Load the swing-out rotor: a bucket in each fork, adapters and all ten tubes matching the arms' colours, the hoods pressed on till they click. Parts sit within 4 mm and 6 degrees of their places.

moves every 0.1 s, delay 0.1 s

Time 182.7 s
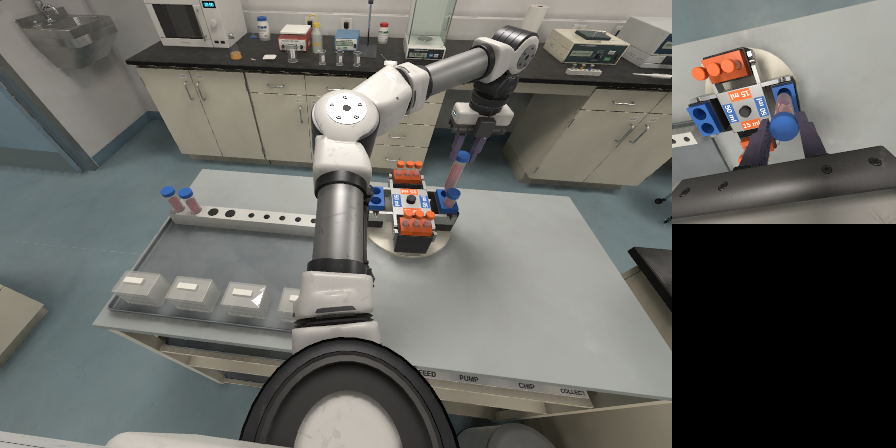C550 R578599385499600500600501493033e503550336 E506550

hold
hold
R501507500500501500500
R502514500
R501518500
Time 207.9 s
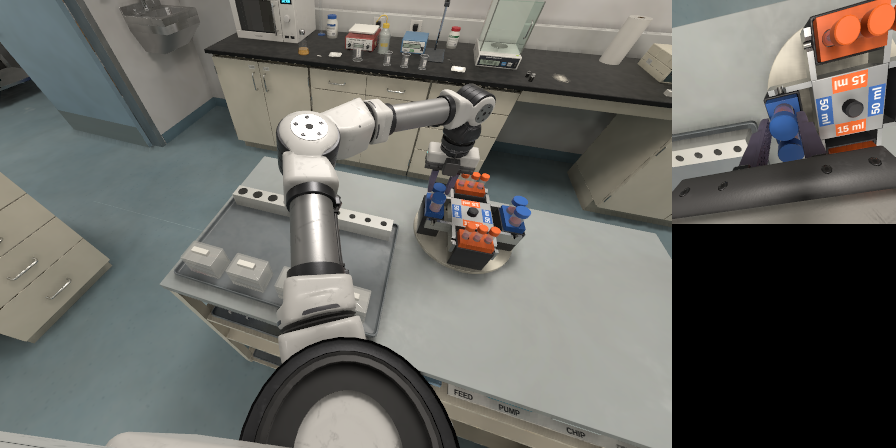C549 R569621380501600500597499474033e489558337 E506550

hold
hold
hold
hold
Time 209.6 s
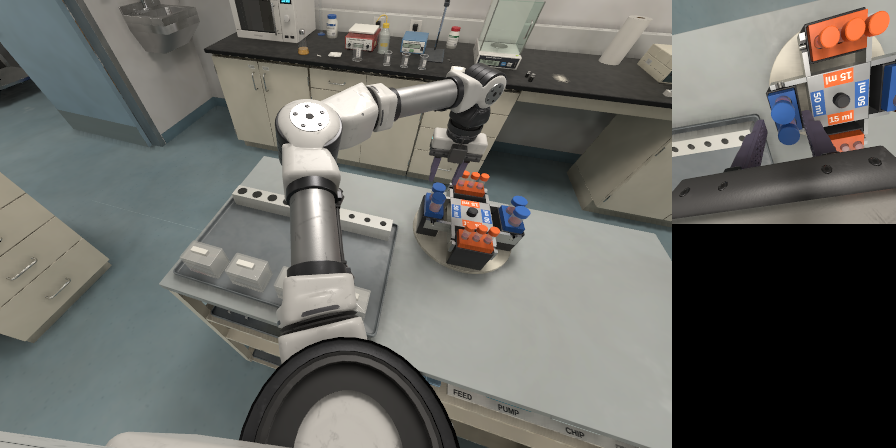C550 R569611380500600500597500474046e491553336 E506550

B494470500
B493465500
B492462500
B492461500
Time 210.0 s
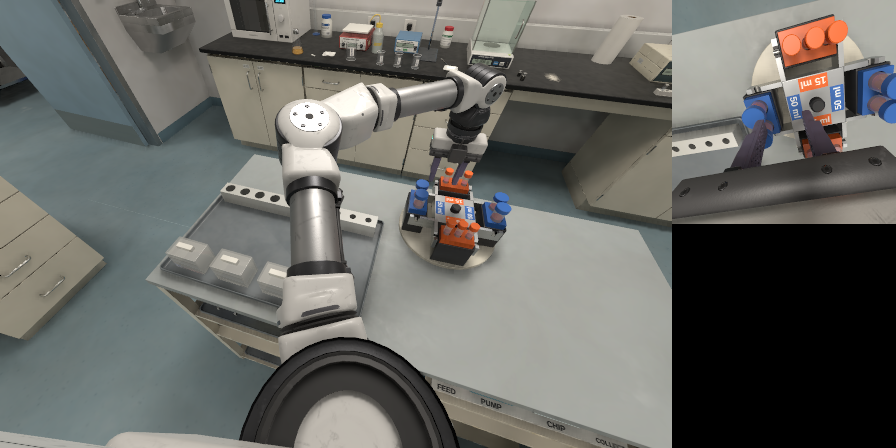C550 R569611380500600500597500474046e490553336 E506550

B492462500
B492464500
B493468500
B495473500
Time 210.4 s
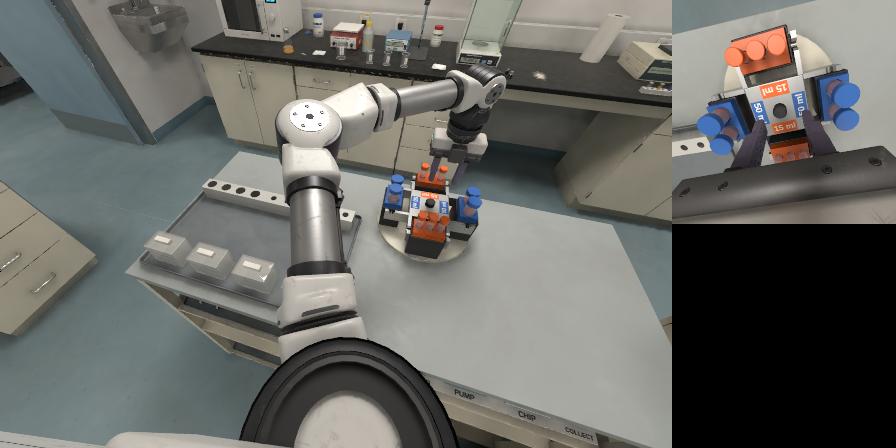C550 R569612380500600500597500474046e490553336 E506550

B496480500
B498488500
hold
hold
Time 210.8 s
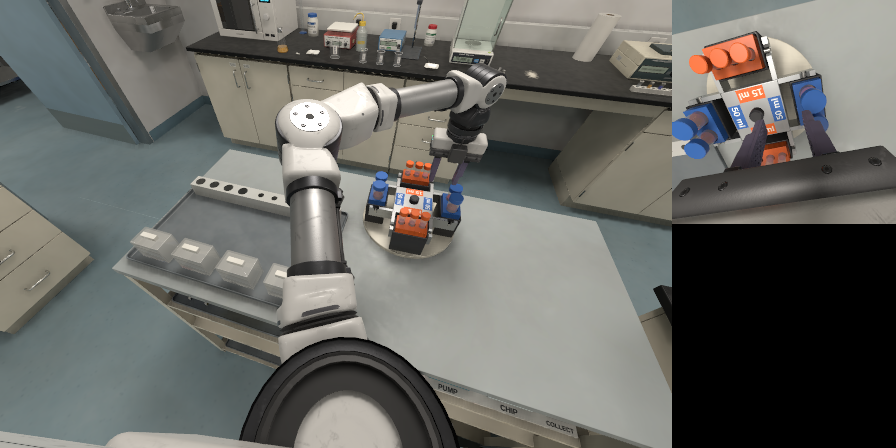C549 R569612380500600500597500474046e490553336 E506550

hold
hold
hold
R497487498500500500490
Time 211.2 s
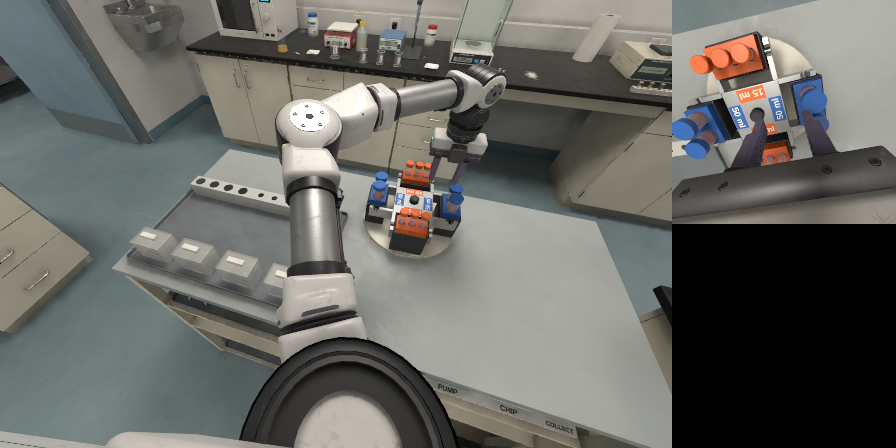C550 R569611380500600500597500474046e490553336 E506550

R492476495500501500500
R484478491500507500500
R476490486500513500500
R467500482500517500500
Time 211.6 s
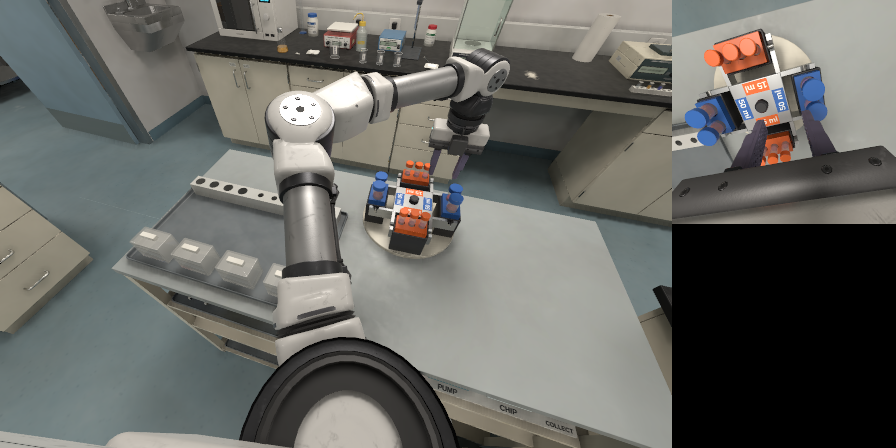C549 R566604378500600501595500470040e486550334 E506550

R462507479499518501500
R460510478499519501500
R459511477499519500500
R459511477500519500500
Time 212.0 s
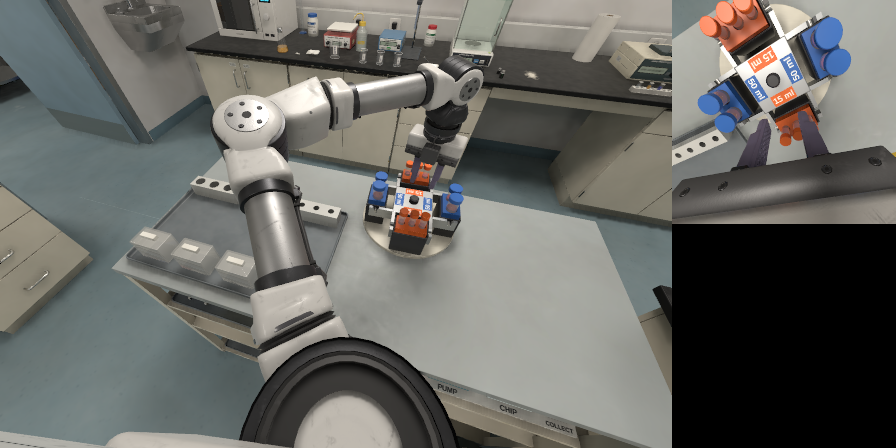C550 R551606369500600501584501446036e470550329 E506550

R459510477500519501500
R459510477499519501500
R459511477499519501500
R459511477499519500500
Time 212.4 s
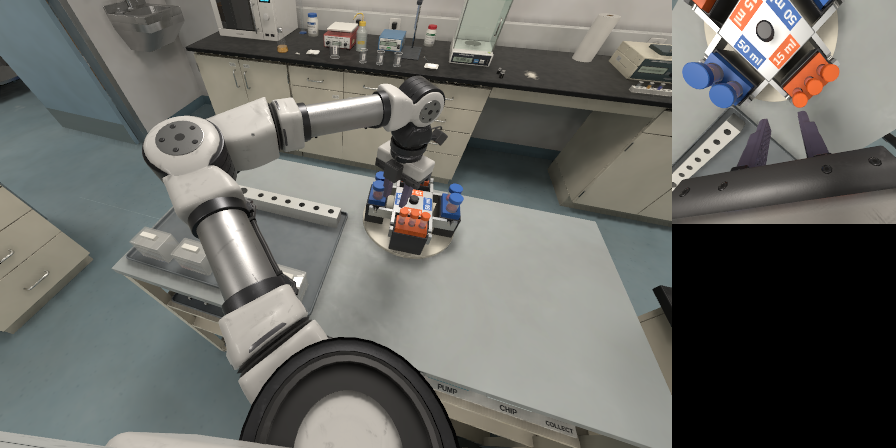C550 R533610359500600501566501425036e452552320 E506550

R460510478499519500500
R459510478500519501500
R459511477500518501500
R459511477499518501500
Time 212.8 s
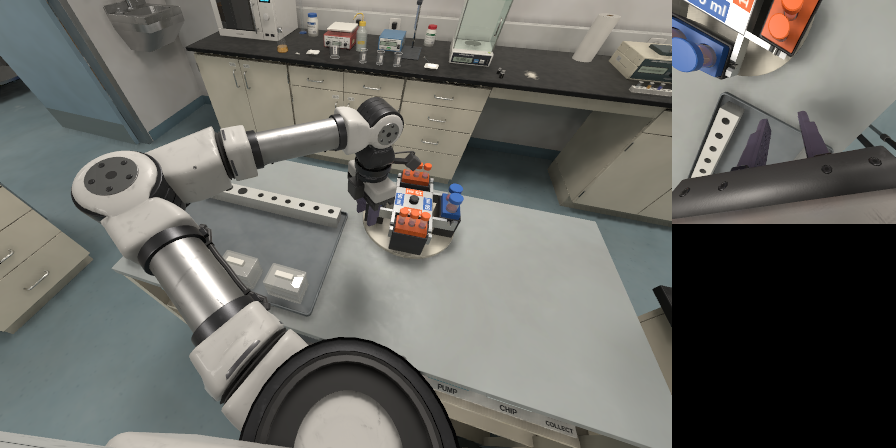C550 R516615350500600501542501409036e436557307 E506550

R459510477499519501500
R459510477499519500500
R459510477499519500500
R459510478500519501500
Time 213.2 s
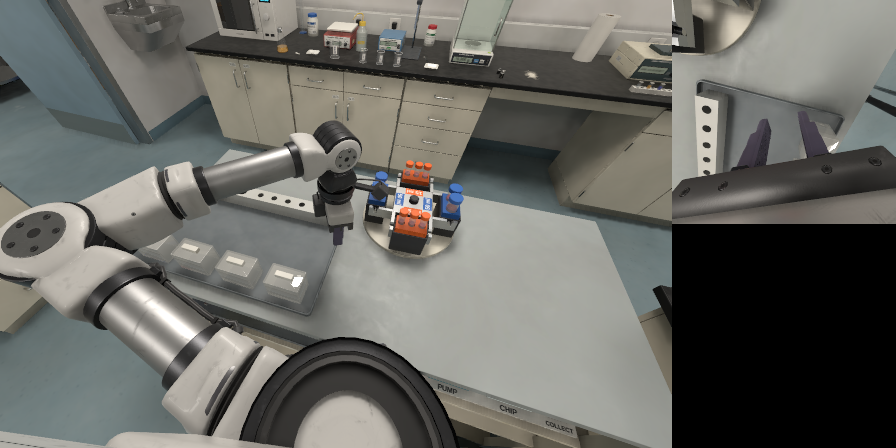C550 R498619340500600500515500401036e423562290 E506550

R459510478500519501500e481515452
R459510477499518501500e484516451
R460510477499518501500
R467509481500515501500
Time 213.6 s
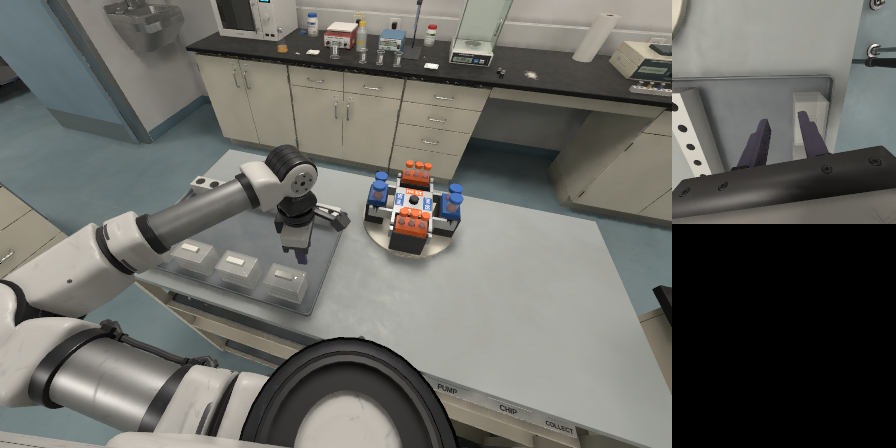C550 R481624330499600500487500401036e414569269 E506550

R476507486500512500500
R487503493
R495501498
hold
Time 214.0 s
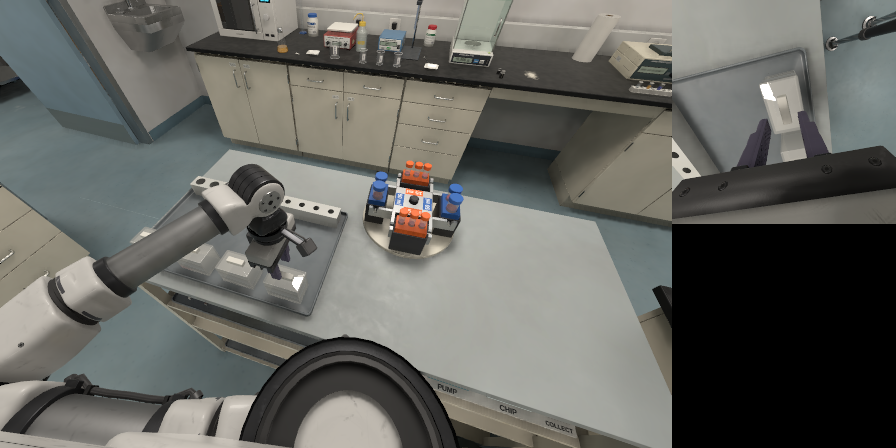C549 R470627324499600500470500405036e412573255 E506550

hold
R502509499499500500500
R503518498
R503521499
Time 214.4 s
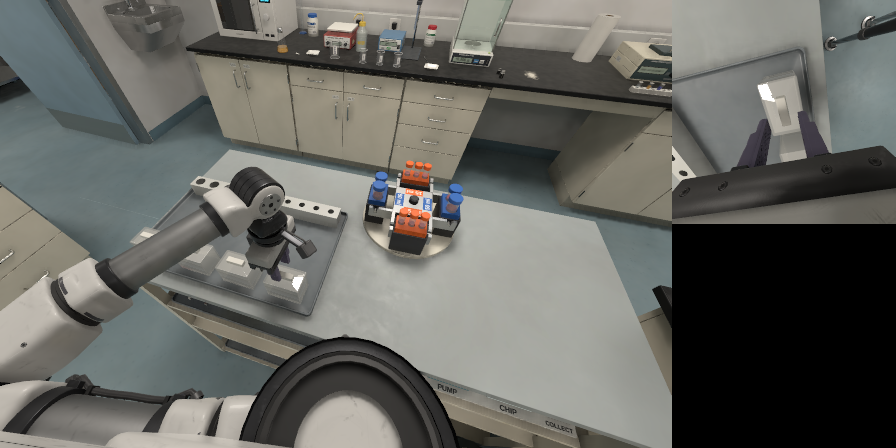C549 R470629323499600499470499405036e412573255 E506550

R501517500
R500510500
hold
hold
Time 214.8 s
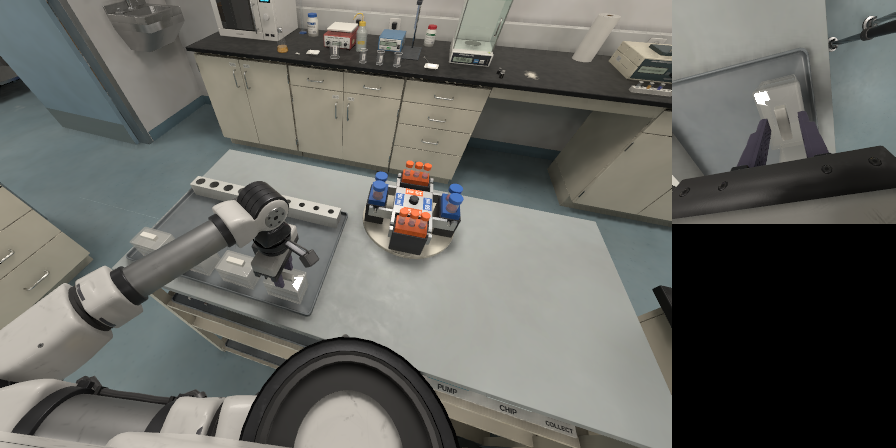C550 R471635323499600499470499405036e412576255 E506550

R500500500500501500464
hold
R500500500500500500500
hold
hold
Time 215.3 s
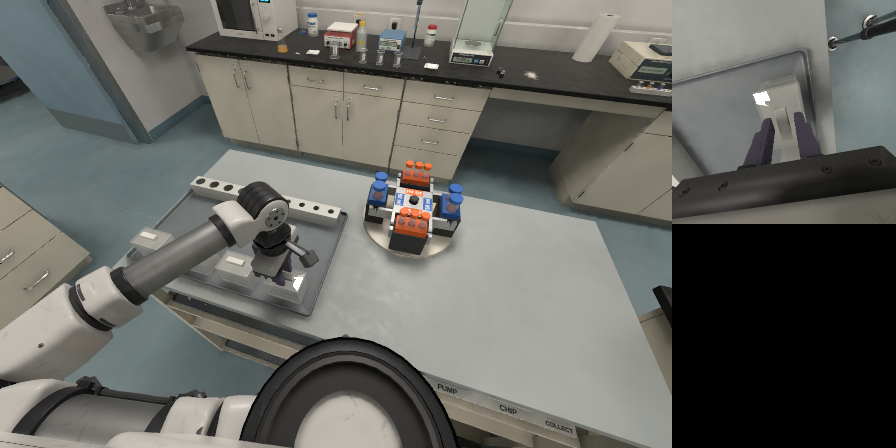C550 R471635323499600499470499405020e412576255 E506550

hold
hold
hold
R500486500
R501471501
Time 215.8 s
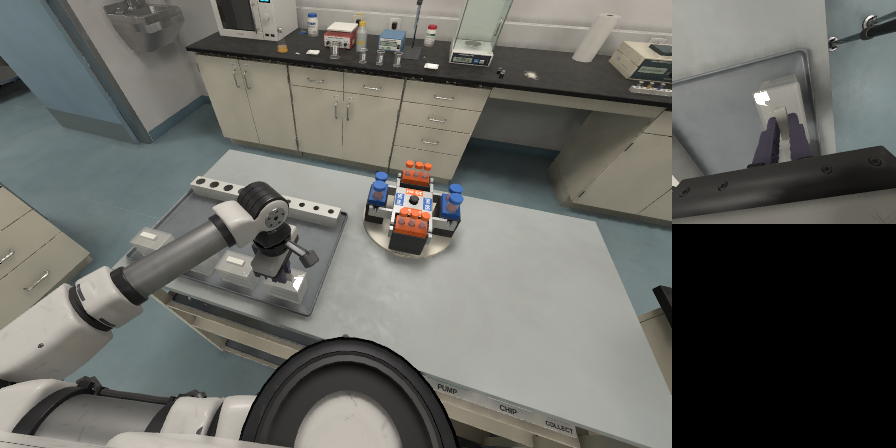C550 R471635323499600499470499405013e412576255 E506550

R503464502
R505464504
R511466509
R518468515
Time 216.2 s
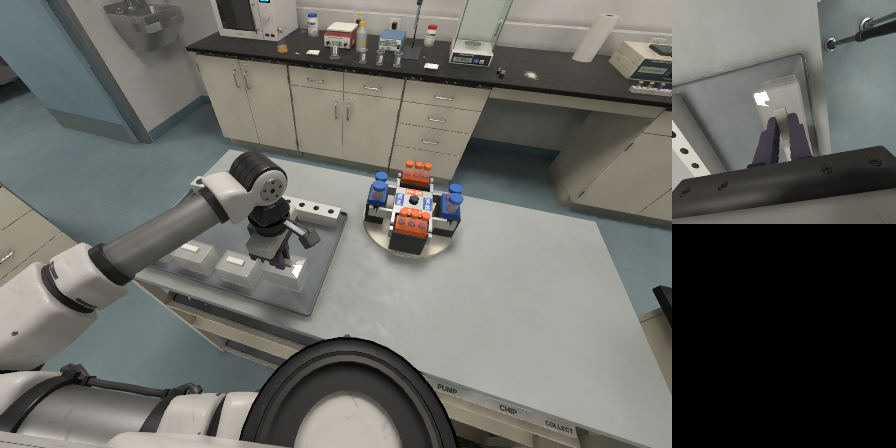C550 R472620325499600499470499405013e413569257 E506550

R527473525
R535479532500499500500
R540484536
R542486537
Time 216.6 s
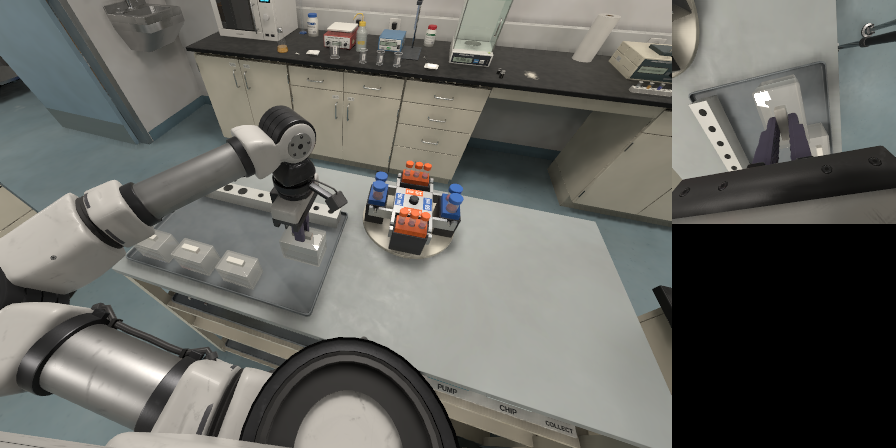C550 R485609336499600499471498404013e417560274 E506550

R542487536
R541488536501499499500
R541488537
R541487537
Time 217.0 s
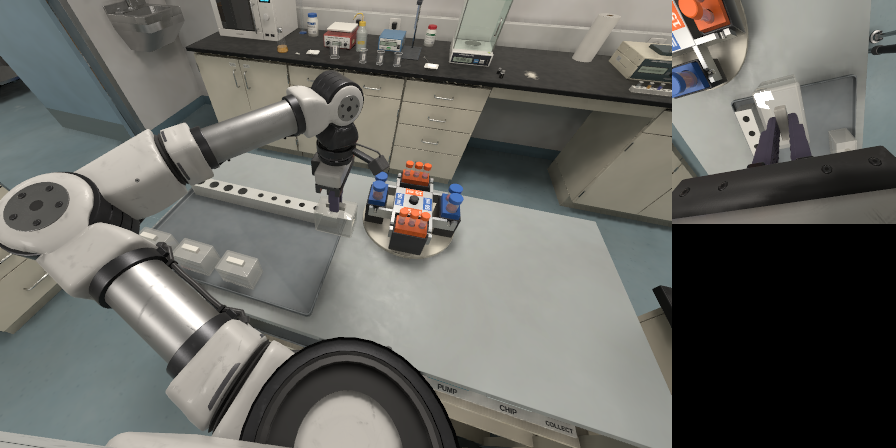C550 R502604352499600499472499404013e429554297 E506550

R541487537501499500500
R541488537
R541488537
R541488537
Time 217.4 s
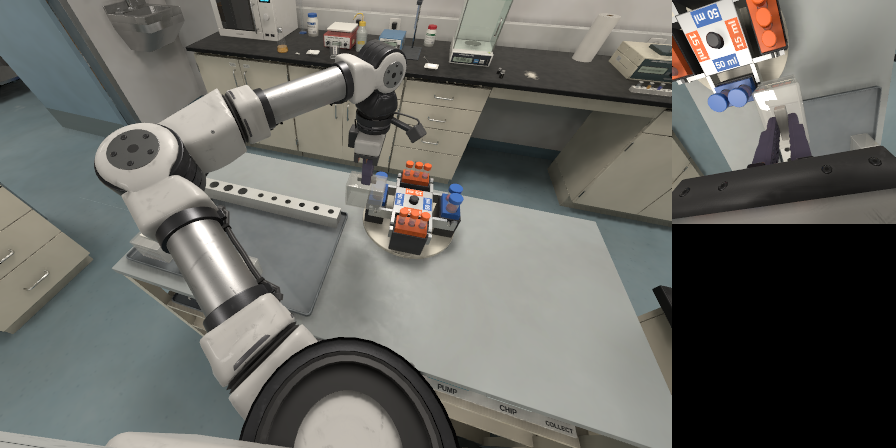C550 R520598367499600499473499404013e445550314 E506550

R540488537501499500500
R540488537
R540487537
R540488537
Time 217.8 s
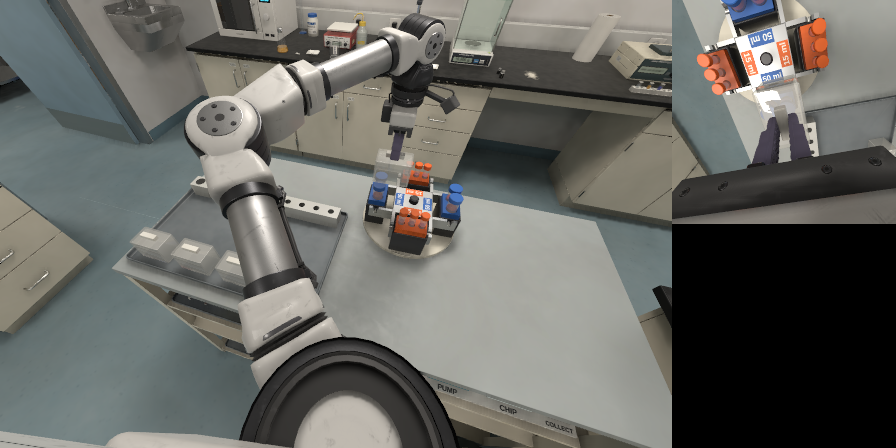C550 R538593383499600499474499404013e466548327 E506550

R540489537501499500500
R539491537
R535502532
R527515526
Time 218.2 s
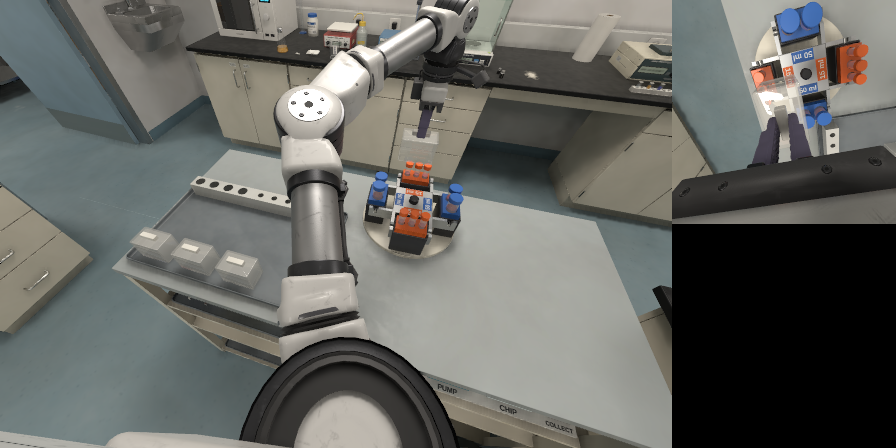C550 R553588397499600499474499403013e492548335 E506550

R516524518
R506525509
R500517503
R499506501500499500500
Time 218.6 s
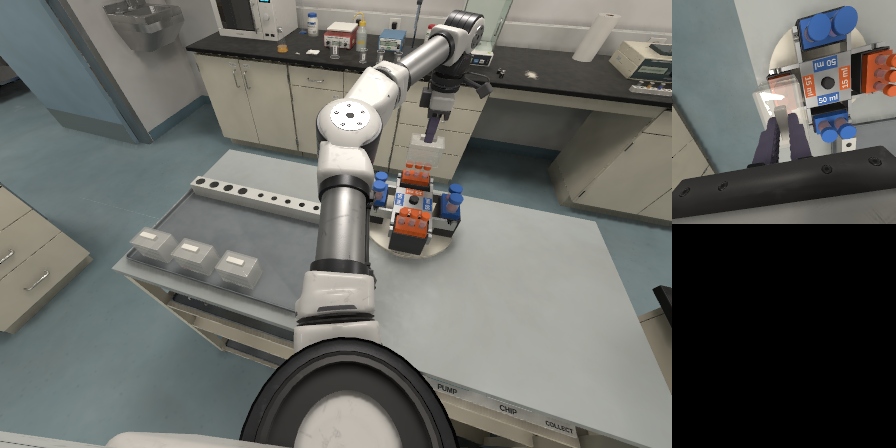C550 R562597404499600500474499403013e505553337 E506550

hold
hold
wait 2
R499500500
hold
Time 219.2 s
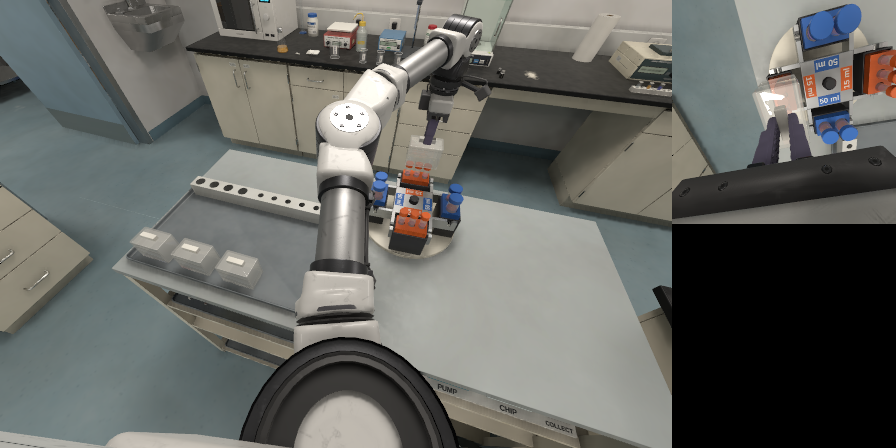C550 R561598405499600500475499403013e504554337 E506550

R499500500
R499500500
hold
hold
R501509501
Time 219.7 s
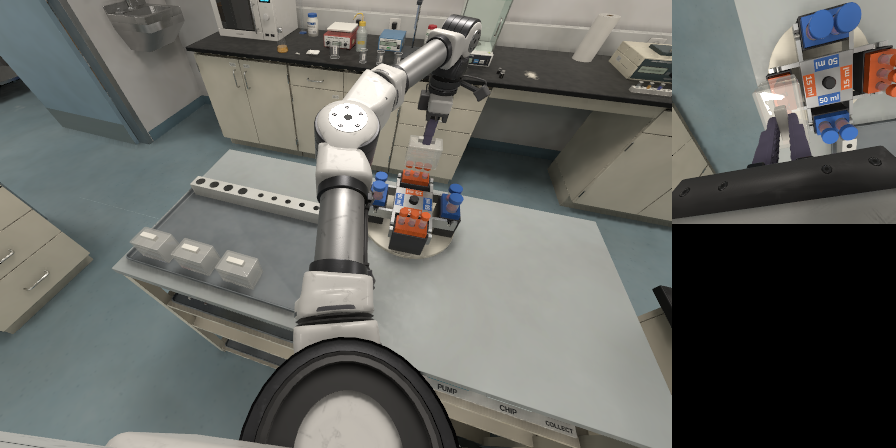C550 R561598405499600500475499403013e504554337 E506550

R501518501
R501525501
R500525501
R500521500
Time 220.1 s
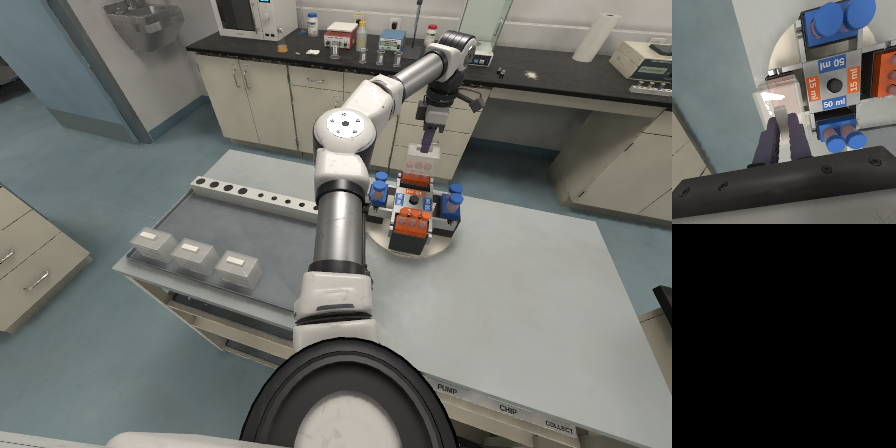C550 R561606405499600499475499403013e503557338 E506550

R500517500
R500514500
R500513500
R500513500
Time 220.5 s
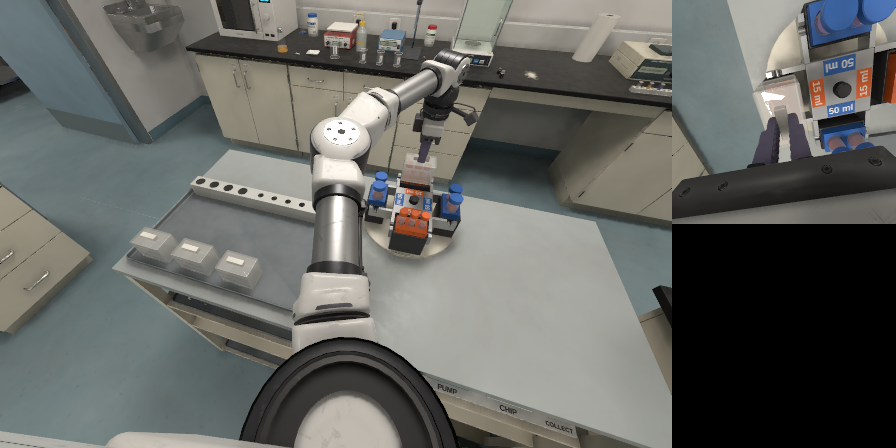C550 R561613405499600500475499403013e502561339 E506550

R500512500
R500512500
hold
R500504500
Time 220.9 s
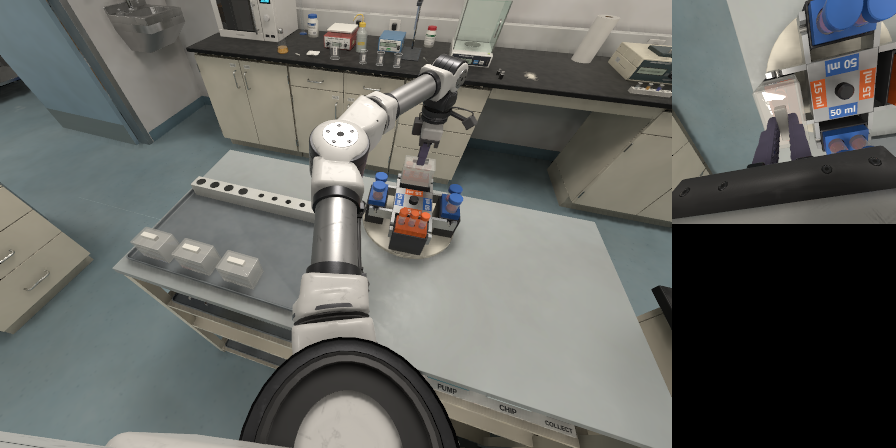C549 R561615406499600500475500403013e501562339 E506550

R500497500
R500496500
hold
R500495499
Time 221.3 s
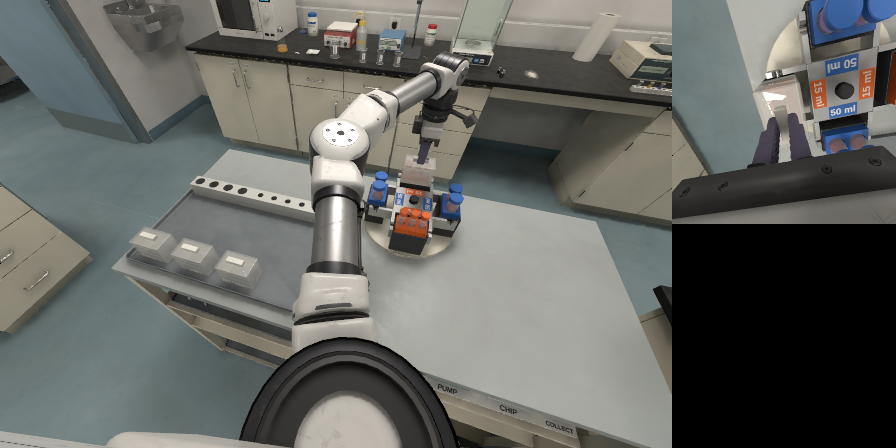C550 R561614405499600499475499403013e501561338 E506550

hold
R500497500
hold
hold
R500500500
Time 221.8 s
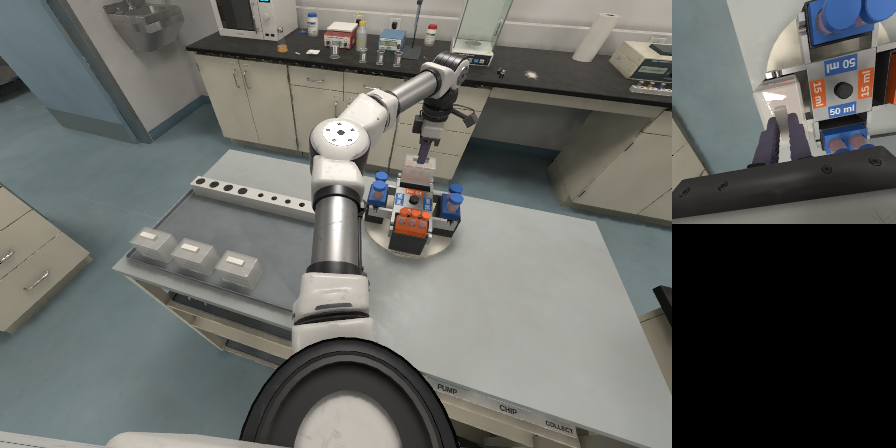C550 R561614405499600499475499403013e501561338 E506550

R500503500500501500513
hold
hold
hold
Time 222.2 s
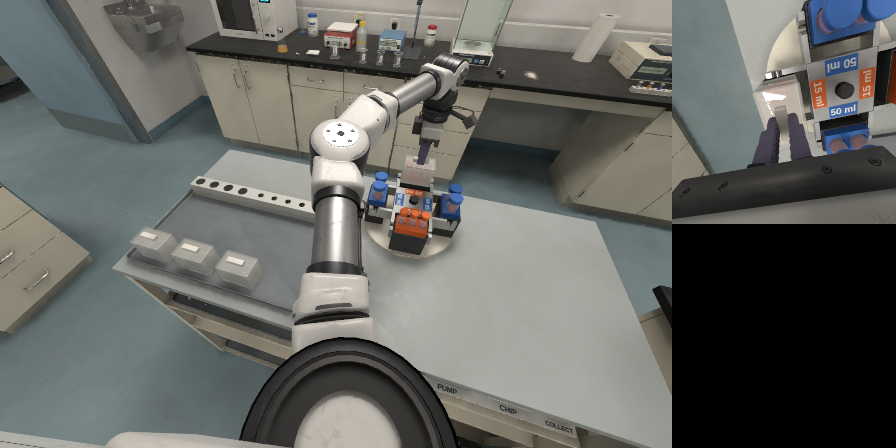C550 R561615405499600500474499403014e501562339 E506550

hold
hold
R500498499
R499487499
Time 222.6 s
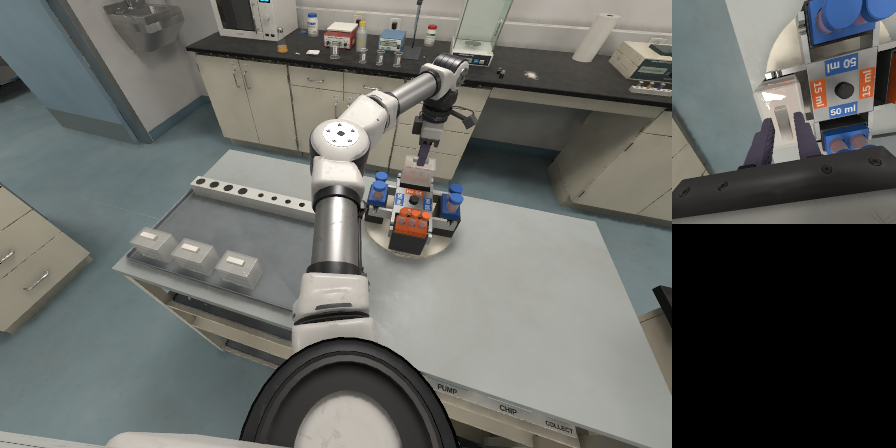C550 R561615405499600500474499403026e501562339 E506550

R495476497500500500510
R485475491
R473482484
R463494479
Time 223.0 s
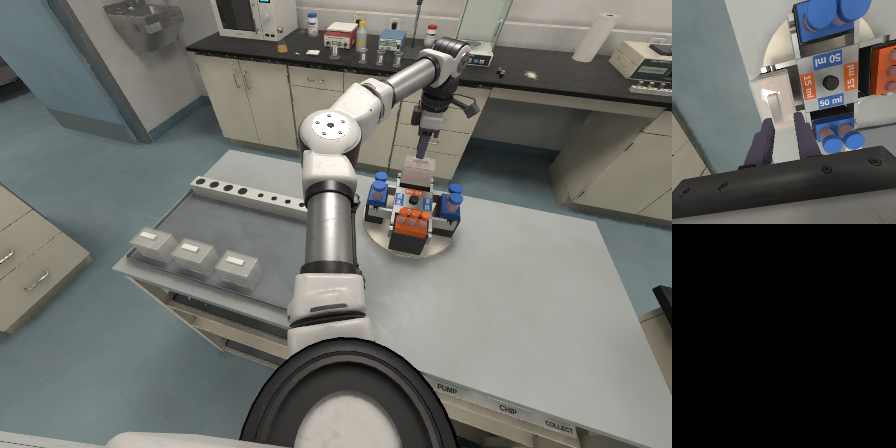C549 R557606402499600500474499403028e498558338 E506550

R457504475
R454509473
R453510472499501500500
R454510472
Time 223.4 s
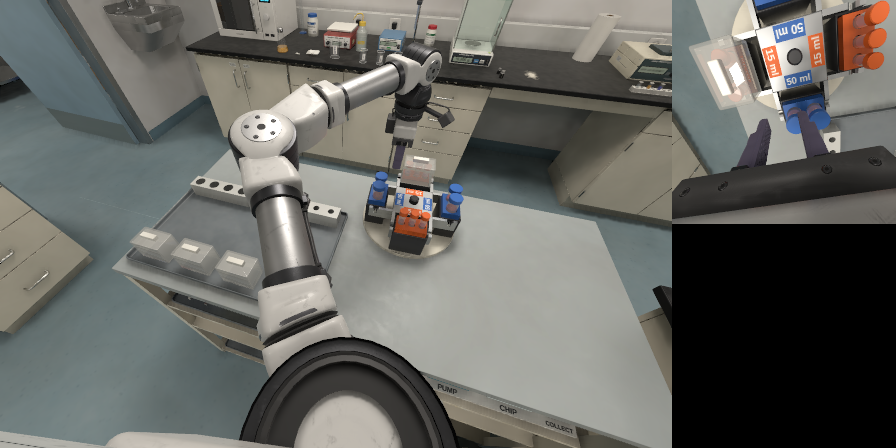C550 R539607392499600500474500403036e475555333 E506550

R454510473
R454510473
R453511473500501500500
R453511473
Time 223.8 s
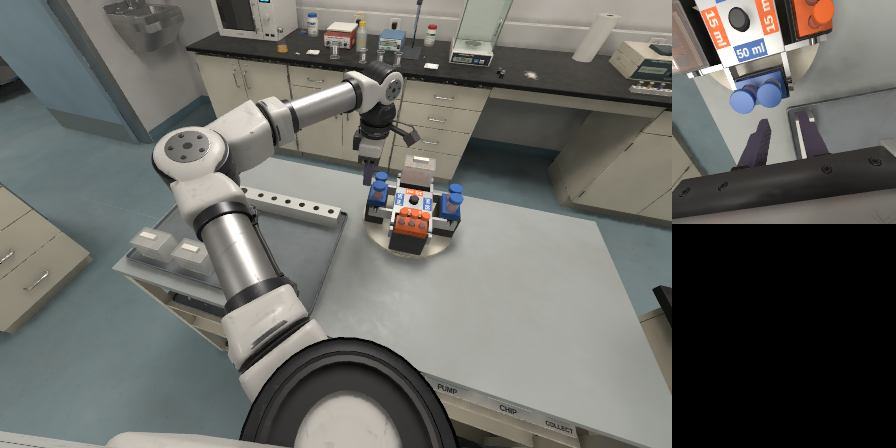C550 R522611381499600500473500404036e453556323 E506550

R453510473
R454510473
R454510473499501500500
R454510473
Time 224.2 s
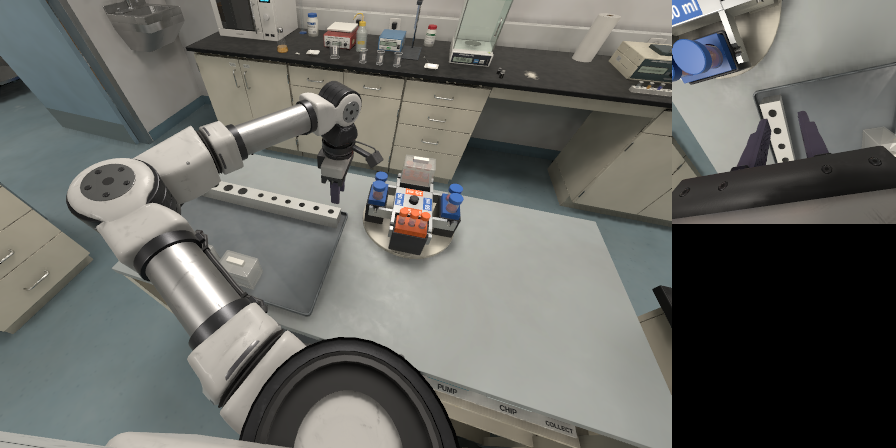C550 R499616368499600500472500404036e436558308 E506550

R454510473
R454510473
R453509473
R453509472499501500500e479509454
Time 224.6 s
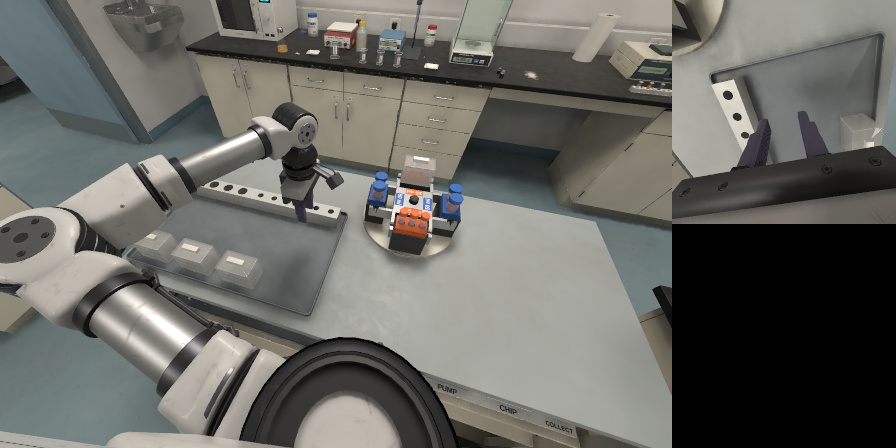C550 R480620356499600500472500404036e423561290 E506550

R454510472e482511454
R454510473
R453509473
R454510472499501501500
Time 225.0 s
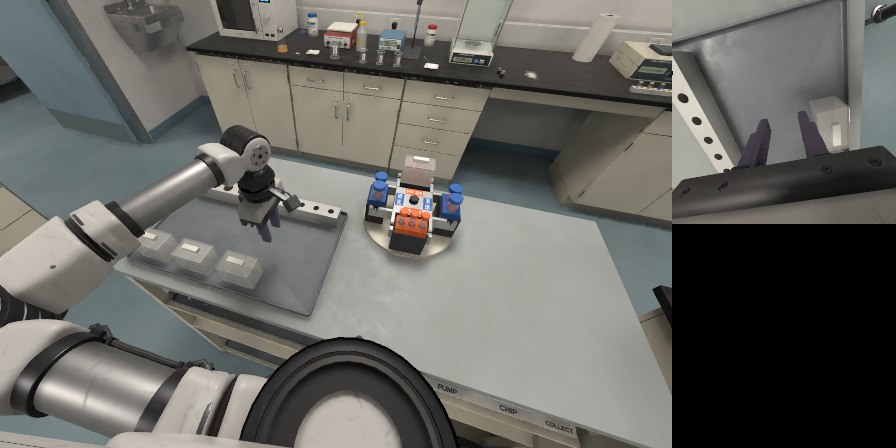C550 R462623346500600500471500404036e415565269 E506550

R455510473
R462508478
R472505484500500500500
R485503491
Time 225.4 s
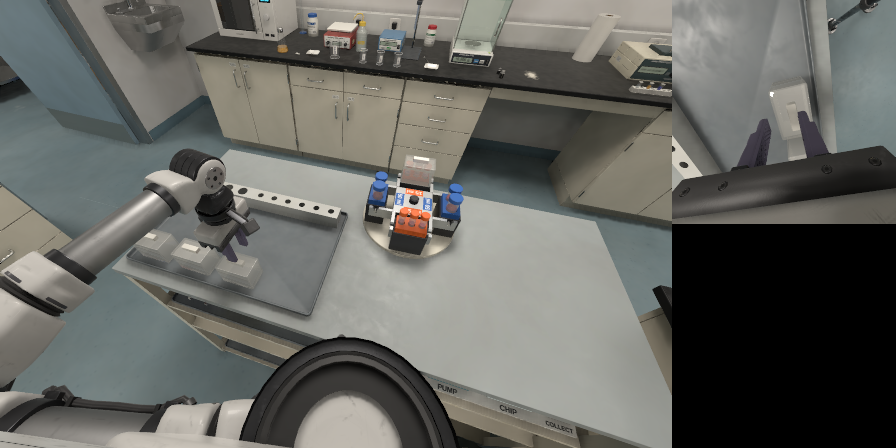C549 R443627334499600499470499405036e412567251 E506550

hold
hold
R500500501
R500501500
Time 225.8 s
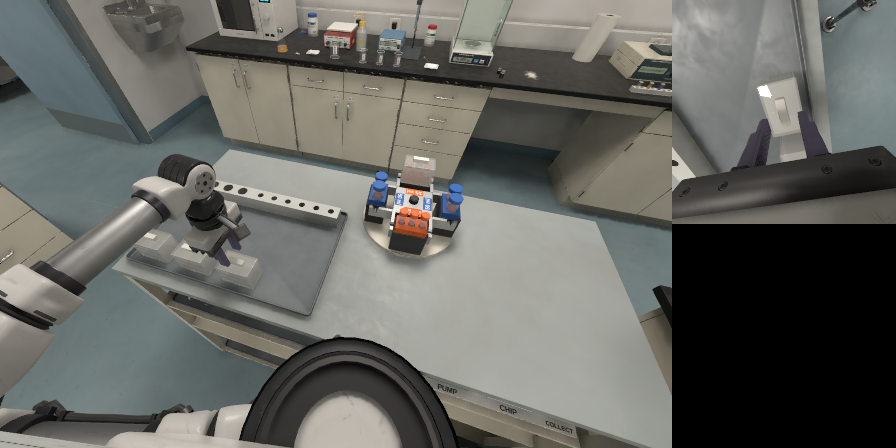C550 R440628333499600499470499405036e412568247 E506550

R501508500
R502515501
R501517501
R500514500
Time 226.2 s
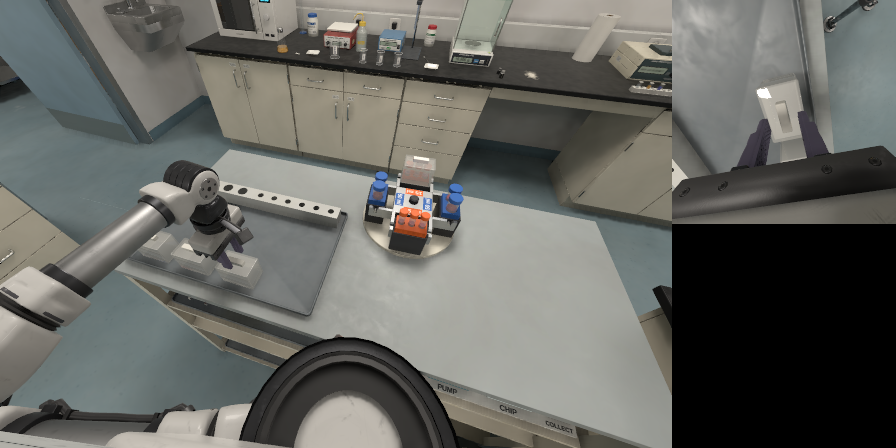C550 R441632333499600499470499405036e412569248 E506550

R500508499
R500503500
hold
R500500500500499500464
hold
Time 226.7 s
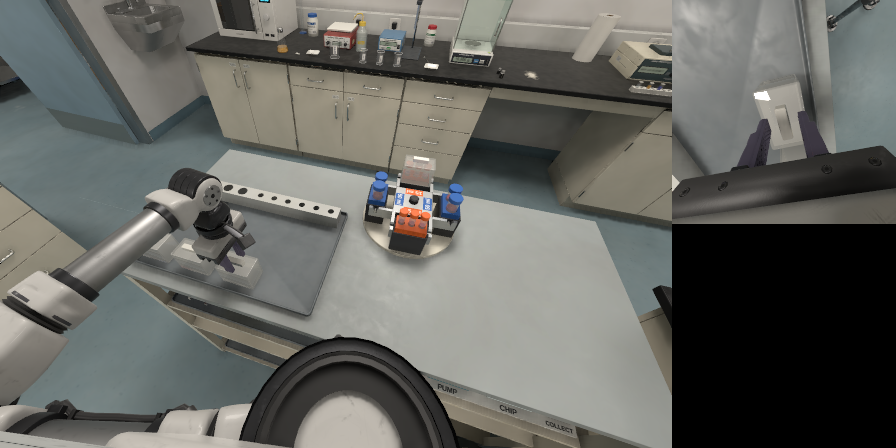C550 R440635333499600499470499405036e412571248 E506550

R500500500500500500500
hold
hold
hold
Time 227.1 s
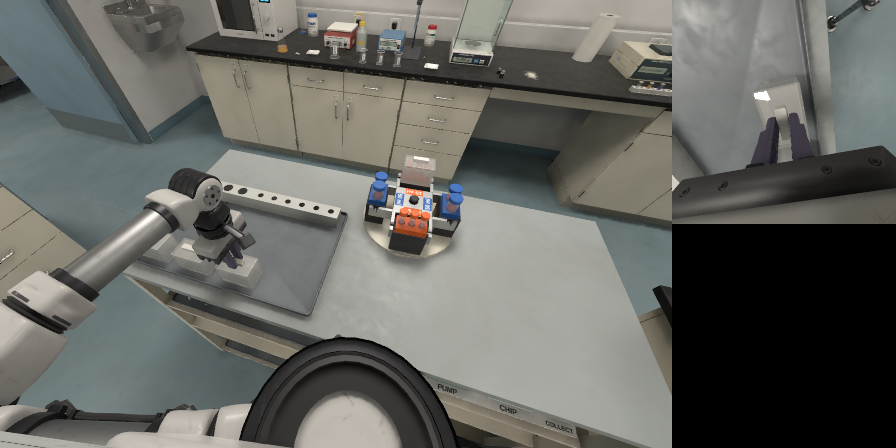C550 R440635333499600499470499405014e412571248 E506550

hold
hold
R500486500
R501471501
R505464501
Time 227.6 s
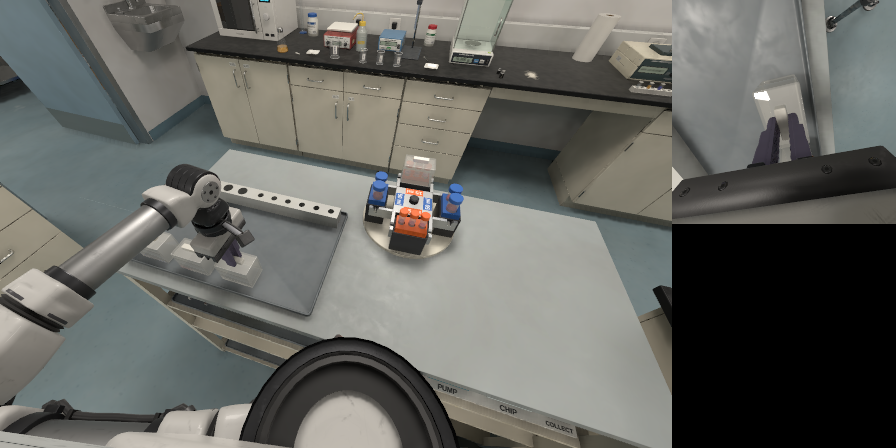C550 R441631333499600499470499405013e412570248 E506550

R510465503500499500500
R518468506500495500500
R526471508500491499500
R538477511500487499500
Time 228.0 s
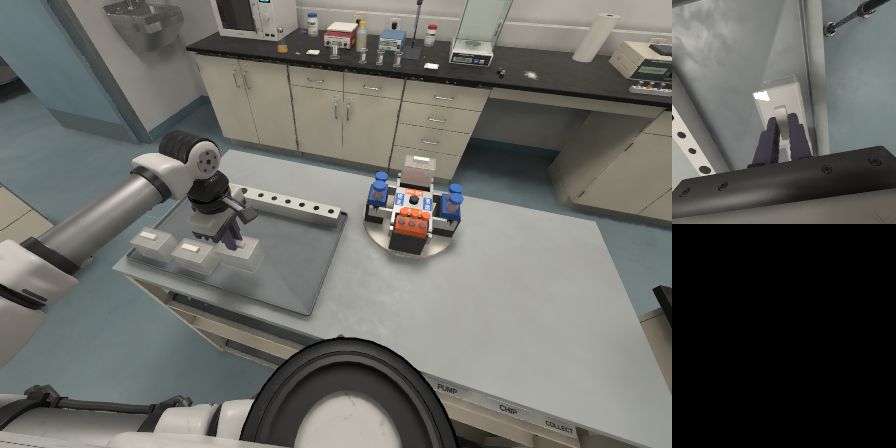C550 R446617335499600499475499403013e413562250 E506550

R547482514500483500500
R552486516500482500500
R553488516500482500500
R554489516501483499500
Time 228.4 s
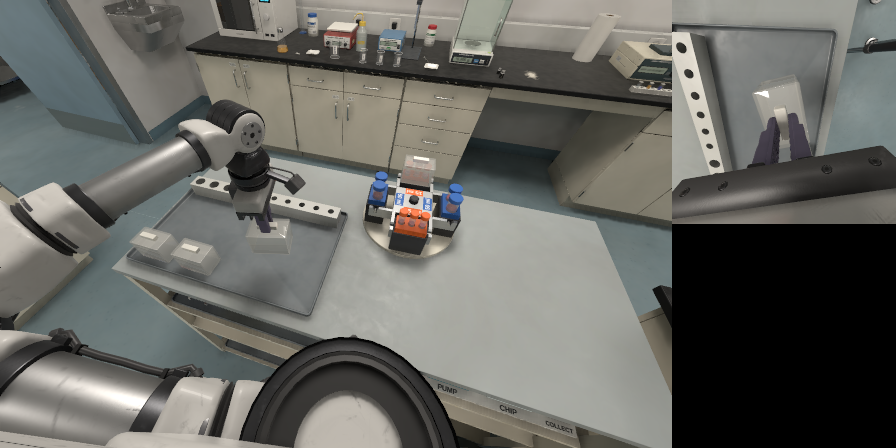C550 R466610341499600499499499400013e416554264 E506550

R554488515501483499500
R553488515500482500500
R553488516500482500500e522493545
R553489516500482499500e523502546
